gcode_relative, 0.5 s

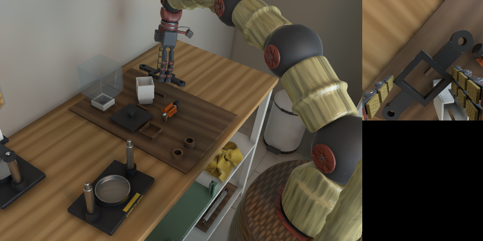R 781 -281 912, -3 19 -98, -80 58 14, 102. Camera -21 565 1674, 48 -59 -65, -74 -67 6

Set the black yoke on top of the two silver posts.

G91 G1 X-44.5 Y61.8 Z61.5 A-2.5 B1.7 C-11.6 S92.1
